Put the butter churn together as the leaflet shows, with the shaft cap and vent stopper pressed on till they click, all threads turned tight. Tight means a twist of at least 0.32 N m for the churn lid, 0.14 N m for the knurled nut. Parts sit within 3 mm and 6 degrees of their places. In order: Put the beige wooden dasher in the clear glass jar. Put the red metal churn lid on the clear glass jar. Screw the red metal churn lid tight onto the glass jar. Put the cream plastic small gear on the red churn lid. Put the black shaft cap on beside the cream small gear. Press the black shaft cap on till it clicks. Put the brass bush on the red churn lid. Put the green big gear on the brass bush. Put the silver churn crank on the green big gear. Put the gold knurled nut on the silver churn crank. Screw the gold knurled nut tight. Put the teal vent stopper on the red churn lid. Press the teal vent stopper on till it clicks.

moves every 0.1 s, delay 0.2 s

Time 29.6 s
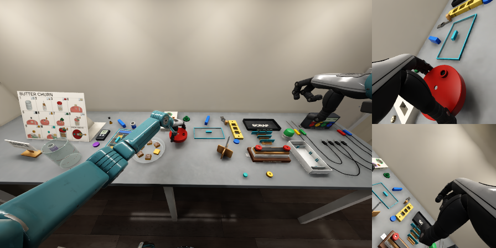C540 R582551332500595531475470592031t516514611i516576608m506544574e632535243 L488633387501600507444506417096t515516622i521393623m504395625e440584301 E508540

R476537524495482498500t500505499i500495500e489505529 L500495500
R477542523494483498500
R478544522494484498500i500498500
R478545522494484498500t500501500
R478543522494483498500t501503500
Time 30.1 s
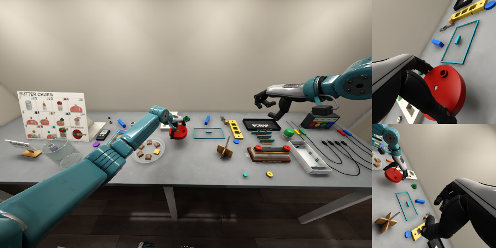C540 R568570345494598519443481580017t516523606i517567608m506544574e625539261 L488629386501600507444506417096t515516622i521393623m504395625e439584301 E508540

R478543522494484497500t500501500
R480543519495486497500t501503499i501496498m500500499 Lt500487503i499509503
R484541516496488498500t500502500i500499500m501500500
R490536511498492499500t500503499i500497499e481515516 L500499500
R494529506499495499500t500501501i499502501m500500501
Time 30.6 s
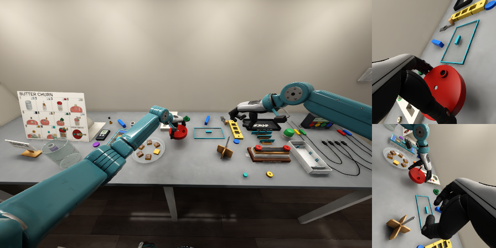C540 R556593356494600506422492562013t517526606i518565607m506544574e611549278 L488629386501600506444506417096t515515622i521392623m504395625e439583301 E508540

R498520502i500502500 Lt499488503i500511503m501509501
R499512500t500499500
R501505500
hold
R500500500
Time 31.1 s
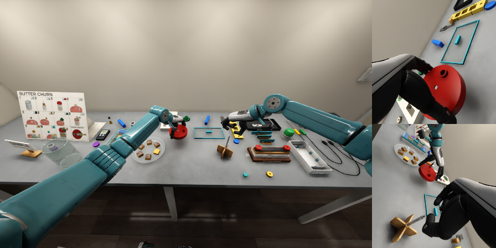C540 R554605358495600504418493557013t517527606i518567607m506543575e607553280 L488629387501600506444506417096t515515622i521393623m504395625e439583301 E508540

hold
R500500500
hold
R500501500
R500503501
R501508502
R501512502500500501500
R501515502
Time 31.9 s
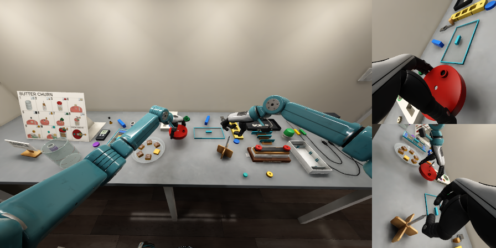C540 R554606359495600504418493557013t517527606i518567607m506543575e607554281 L488629387501600506444506417096t515516622i521393624m504395625e439583301 E508540

R501517502500501500500
R500516502
R500514500
R500510500
R500507500
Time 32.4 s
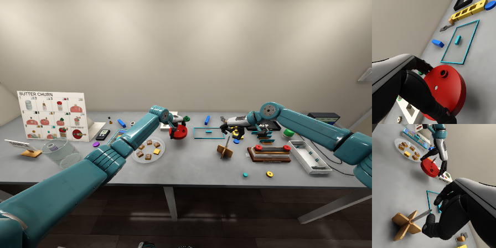C540 R554615360494600504419493558013t517527606i518567607m506543575e605559281 L488629387501600506444506417096t515516622i521393624m504395625e439583301 E508540

hold
R500501500
Rt500502500i500498500
Rt500504500i500495500
hold
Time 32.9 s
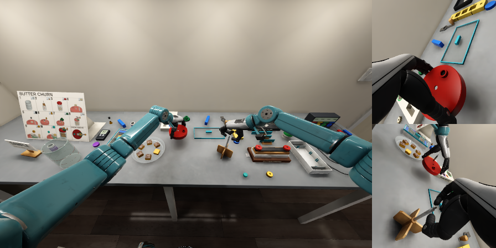C540 R555617360494600504419493558013t517527606i518567607m506543575e604560281 L488629387501600506444506417096t515516622i521393624m504395625e439583301 E508540

Rt500503500i500495500
Rt501502500i501495500
Rt501502500i501495500
Rt500502500i500495500
Rt500503500i500495500
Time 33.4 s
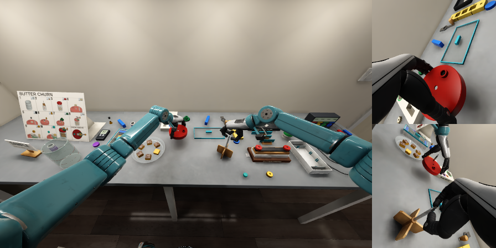C540 R554617360494600504419493558004t518532606i519559608m506543575e604560281 L488629387501600506444506417096t515516622i521393624m504395625e439583301 E508540

Rt500503500i501495500
Rt500503500i501495500
Rt500503500 Lt499488503m500508501
Rt500499500i500499500
Rt500501499i500498498m500500498
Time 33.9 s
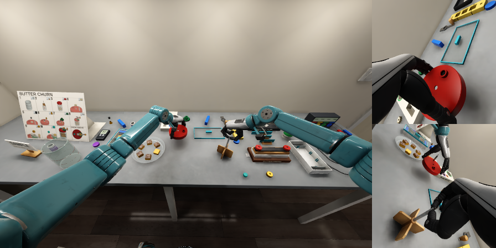C540 R554617360494600504419493558000t518535607i519553609m506543574e604560281 L488629387501600506444506417096t515516622i521393624m504395625e439583301 E508540

Rt500502498i500497497m500500497
Rt500504498i500496498m500500497
Rm500500497
Rm500500497
Rm500500497
Rm500500497
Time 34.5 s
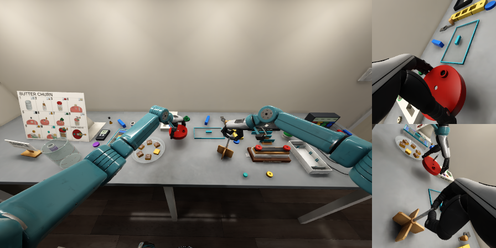C540 R555617360494600504419493558000t517535606i519553608m506544571e604560281 L488629387501600506444506417096t515516622i521393624m504395625e439583301 E508540

hold
Rm500500497
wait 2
R500498500m500501499 L500494498500499500500
R500495500 L500487496
R500488500 L500476492500498500500
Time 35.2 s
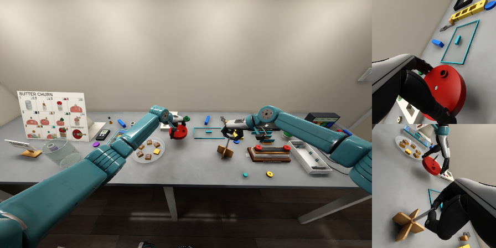C540 R554617360494600504419493558000t517535606i519552608m506544565e605560281 L488629386501600506444506417096t515516622i521393624m504395625e438584301 E508540

R500482500 L500467489
R500475500e505485499 L499458486500497500500
R500468500e505481500 L499452484500497500500
R501462499e505480500 L500450484499497500500
R500459499e503482501 L500449484499496500500
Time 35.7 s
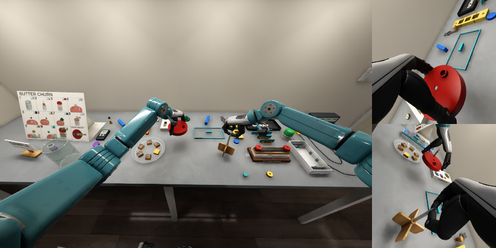C540 R555608360494600504419493558000t517535606i519552608m506545565e606554281 L488612381501600507448507415096t515516622i521393624m504395625e433583301 E508540

R500461500e502482501 L500449484500496500500
R500467500e501484501 L500449483500497500500e497482510
R500478500e500489501 L500449483499497500500e499479510
R500487500 L500450484499497500500
R500494500 L500455486500497500500
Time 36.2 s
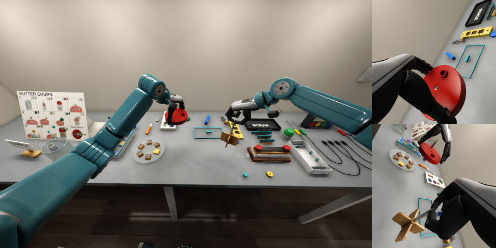C540 R555588360494600504419493558000t517535606i519552608m506545565e608545281 L488582371501600507454507411096t515516622i521393624m504395625e431575305 E508540

L500462488500497500500
L500472491
L501483494
L500492497
L500497499
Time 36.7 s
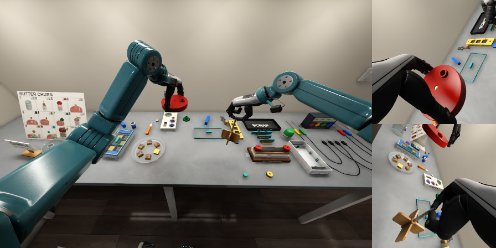C540 R555586360494600504419493558000t517535606i519552608m506545565e607544281 L488565366501600507458507410096t515516622i521393624m504395625e433566309 E508540

hold
hold
hold
R500500500 L500500500500499500500
R500501500e500498500 Le499498499
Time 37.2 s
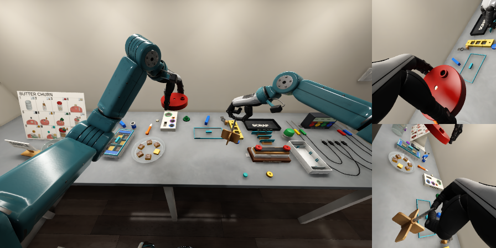C540 R555586360494600504419493558000t517535606i519552608m506545565e607544281 L488564365501600507457507410096t515516622i521393624m504395625e433566309 E508540

Re499496499 L500501500e498496497
Re498495499 Le498495496
Re498494499 Le498495495
Re498493499 Le498494495
Re497492499 Le498493494
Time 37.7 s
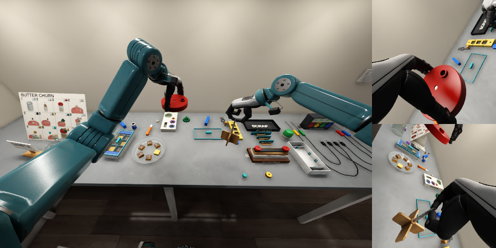C540 R555590361494600504419493558000t517535606i519552608m506545565e607546282 L488568366501600507458506409096t515516622i521393624m504395625e433568308 E508540

Re497491499 Le497492493
Re496490499 L500500500e497491492
Re496489499 Lt500488503e497490492
Re496489499 Le497490492
Re496489499 Le497490492
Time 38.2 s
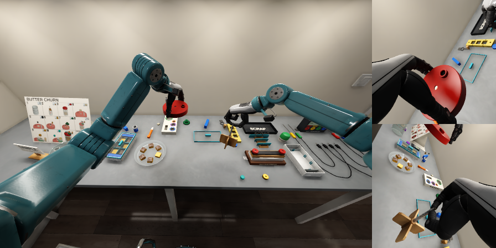C540 R555599362494600504419493558000t517535606i519552608m506545565e605550283 L488577368501600507458506409096t515516622i521393624m504395625e431572306 E508540

Re495490499 Le497489492
Re495489499 Le497489492
Re495489499 Le498489492
Re494490499 Le498489492
Re494489500 Le498488492
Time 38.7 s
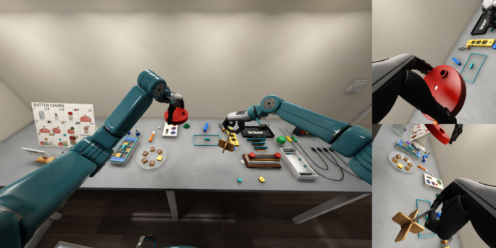C540 R555611364494600504419493558000t517535606i519552608m506545565e603555284 L489588370501600507458506409096t515516622i521393624m504395625e430578304 E508540

Re494489500 L500499500e498488493
Re495491500 Le498489494
R500499500e495493500 Le499491495
Re496494500 L500499499e499493496
Re497495500 Le500494497
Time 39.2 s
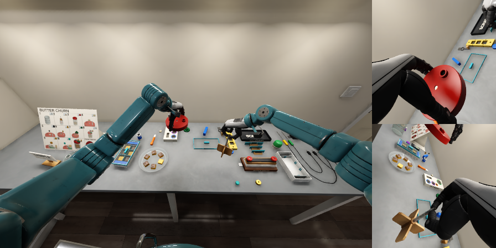C540 R555621365494600504419493558000t517535606i519552608m506545565e600561285 L489599371501600507458506409096t515516622i521393624m504395625e429583301 E508540

L500499500
R500499500e499498500 L500499500e500497499
hold
hold
hold
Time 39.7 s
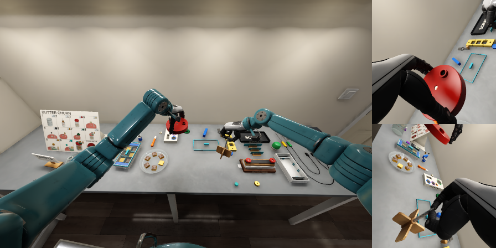C540 R555625365494600504419493558000t517535606i519552608m506545565e599563285 L489602371501600507458506409096t515516622i521393624m504395625e429585300 E508540

hold
B500501500
B500504499
B500510499
B500517498
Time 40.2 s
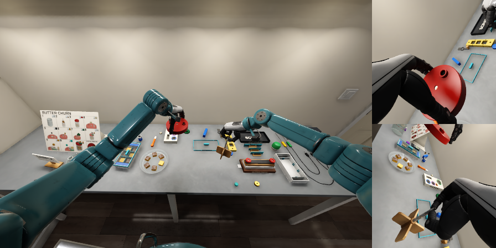C540 R555625365494600504419493558000t517535606i519552608m506545565e598563285 L489602371501600507458506409096t515516622i521393624m504395625e428585300 E508540

B501523497
B501529496
B501536495
B502541495
B502546494
